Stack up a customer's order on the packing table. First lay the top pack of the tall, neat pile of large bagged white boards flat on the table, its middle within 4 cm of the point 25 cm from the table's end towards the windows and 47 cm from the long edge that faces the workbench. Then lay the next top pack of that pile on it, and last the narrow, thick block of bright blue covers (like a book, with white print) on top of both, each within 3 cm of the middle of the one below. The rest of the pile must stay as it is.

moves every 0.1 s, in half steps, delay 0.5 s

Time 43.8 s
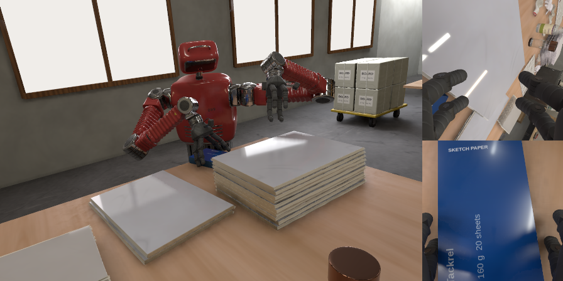C518 R496604524538586467434500425126t518422646i518578645m482574647r482426647e408598559 L557556496491564424505424436060t518538646i518462647m482462647r482538647e625556578

R532496479
hold
hold
hold
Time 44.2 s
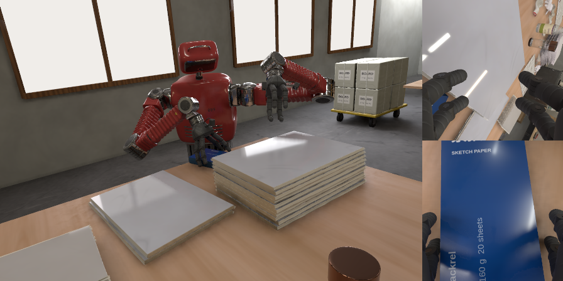C518 R498603523539587468436500423126t518426647i518574647m482574647r482427647e409597559 L557556496491564424505424436060t518538646i518462647m482462647r482538647e625556578

R500510500499498502500t500504500i500496500m500496500r500504500
R500520497500496503500t500507500i500493500m500493500r500507500
R498516499t500510500i500490500m500490500r500510500
Rt500510500i500490500m500490500r500510500
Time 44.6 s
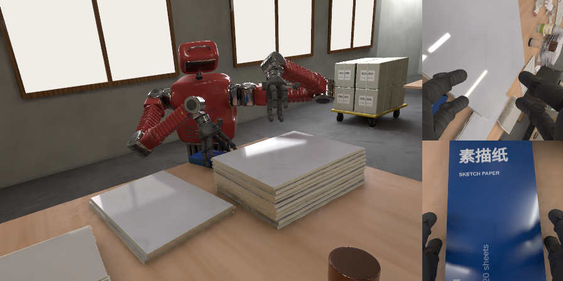C518 R504603519539587470438500421126t518426647i518574647m482574647r482426647e414594556 L557556496491564424505424436060t518538646i518462647m482462647r482538647e625556578

Rt500509500i500490500m500488500r500513500
Rt500496500i500501500m500487500r500514500
Rt500497500i500498500m500495501r500506501
Rt500511503i500479503m500481504r500518504
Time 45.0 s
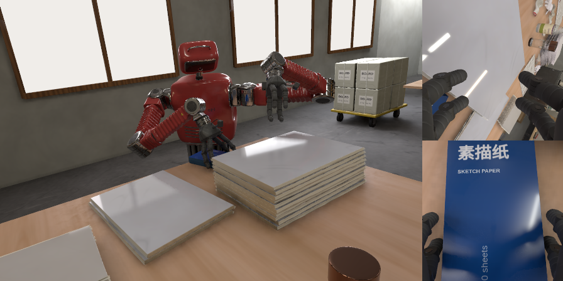C518 R504605519538587470439500421124t518430647i518570647m482570647r482430647e414595557 L557556496491564424505424436060t518538646i518462647m482462647r482538647e625556578

Rt500526503i500460501m500462502r500538503
Rt500534501i500447496m500448497r500553498
R502496501r500553497
R502486501m500449496
R502468501
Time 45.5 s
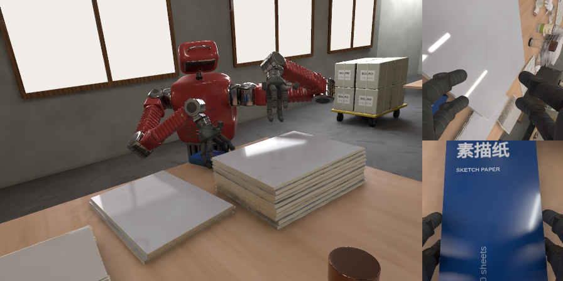C518 R504605519538588471440500420116t518433647i518565646m482564645r482435645e414595557 L557556496491564424505424436060t518538646i518462647m482462647r482538647e625556578

R500450503
R500440503
R500440503
R500458503
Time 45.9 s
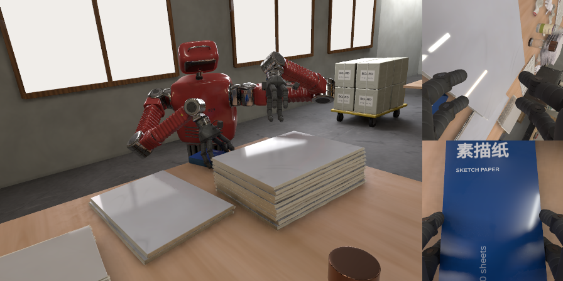C518 R504605519538588471439500420109t518437647i518562647m482562646r482437646e414595556 L557556496491564424505424436060t518538646i518462647m482462647r482538647e625556578

hold
hold
R499492502
R493492499500502500500e490494500
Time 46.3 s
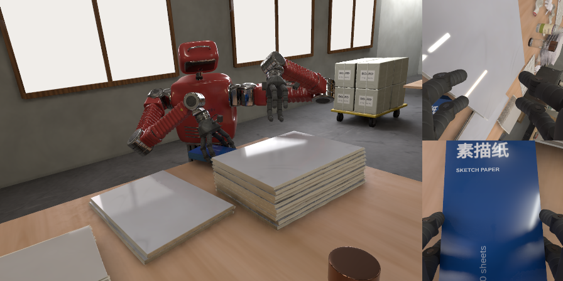C518 R504598519538588471439500420109t518437648i518562647m482562646r482437646e416591555 L557556496491564423505424436060t518538646i518462647m482462647r482538647e625556578

R457492487500512500500e453478499
R420494473502520501500e425478505
R396494465502526501500e422490513
R396492465502526501500e431500517
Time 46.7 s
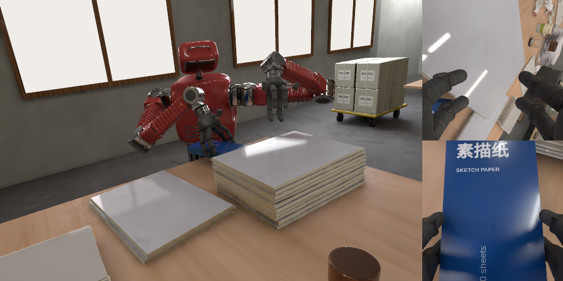C518 R504593519538588471439500420109t518437648i518562647m482562646r482437646e417588553 L557556496491564424505424436060t518538646i518462647m482462647r482538647e625556578

R400492463500526503500e438500518
R403492452500526503500e447496517
R418492436500526500500e464490510
R434492419500524500500e482484501
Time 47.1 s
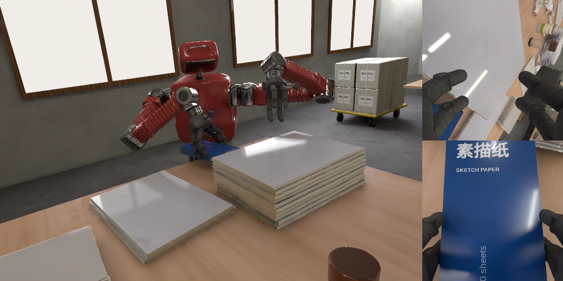C518 R493593515535588468432500427109t518437648i518562647m482562647r482437646e409585554 L557556496491564424505424436060t518538646i518462647m482462647r482538647e625556578

R448490407499522502500e501476493
R458488401499520502500e515474487
R469486400497518500500e526468482
R474488396497518500500e534464479
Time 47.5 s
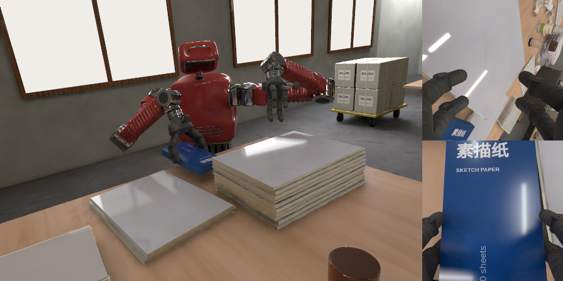C518 R472593505527589463419500441109t518437648i518562647m482562647r482437646e396585557 L557556496491564424505424436060t518538646i518462647m482462647r482538647e625556578

R476490393497518500500e544458476
R476490393497518500500e558462477
R482492400496520499500e566460477
R485494408496520499500
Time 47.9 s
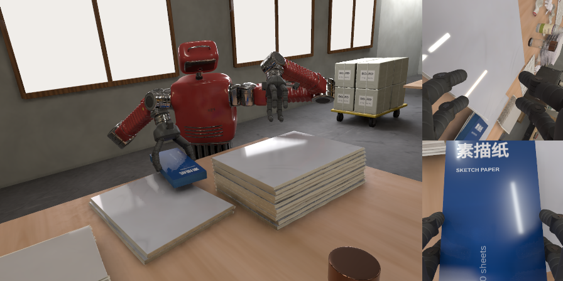C518 R461593485521589459411500454109t518437648i518562647m482562647r482437646e395581556 L557556496491564423505424436060t518538646i518462647m482462647r482538647e625556578

R487504419497522500500
R488514430497526500500
R492522451497524500500
R499520479
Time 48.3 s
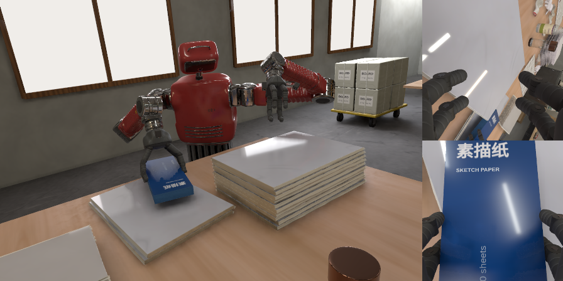C518 R456592462516589457406500466109t518437648i518562647m482562647r482437646e404573552 L557556496491564424505424436060t518538646i518462647m482462647r482538647e625556578

R501516496496504502500t500517502i500473502m500474502r500527502
R502506501t500501500i500500501m500500501r500500501
R502500501t500499500i500501500m500501500r500499500
hold
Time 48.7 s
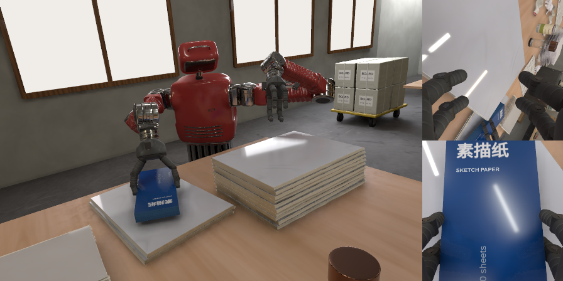C518 R453596446509588454402500483109t518437648i518562647m482562647r482437646e419564548 L557556496491564424505424436060t518538646i518462647m482462647r482538647e625556578

Rt500499500i500499500m500499500r500499500
Ri500500501m500500501
Rt500496500i500504500m500504500r500496500
Rt500492499i500508500m500509500r500492500
